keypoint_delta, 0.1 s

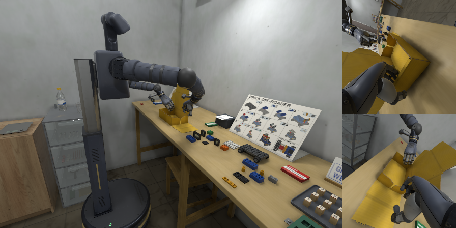R 127 373 1099, -2 100 4, -41 -4 91, 27, tips 16 18 108, 16 75 108, 6 44 74, -10 40 66, -22 39 60. L -5 423 1378, 42 88 22, -42 -3 91, 39, tips 16 -21 124, 21 -76 125, 4 -74 125, -13 -70 121, -28 -74 110. Base. Camera 477, 1 32 95, 100 -3 0

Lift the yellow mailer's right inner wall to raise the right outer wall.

R509502494491501518497497507t500506498i501495498m500500499r500500499l501500500 L506467503459516505481515466t500512500i500491500m500489500r501487501l500486499 B500500500
